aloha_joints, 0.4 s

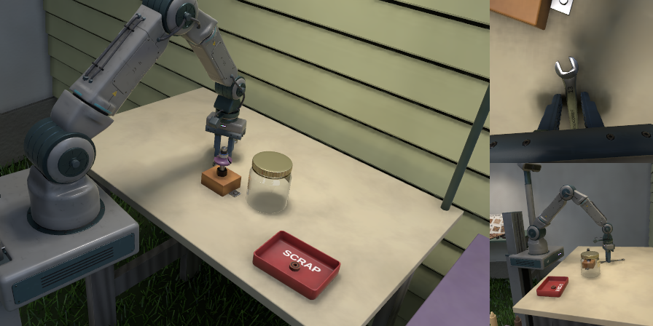R joints -1 41 7 101 -7 39 -17, 581 61 15, 0 1 -100, -49 87 1, 28. Torso joints 588. Base. Camera -291 -865 763, 62 59 -52, 73 -67 11
[-0.016, 0.709, 0.130, 1.756, -0.118, 0.683, -0.302, 0.25, 0.588, 0.000, 0.000, 0.000]

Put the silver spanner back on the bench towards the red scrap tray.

[-0.016, 0.712, 0.129, 1.758, -0.119, 0.679, -0.303, 0.00, 0.588, 0.000, 0.000, 0.000]
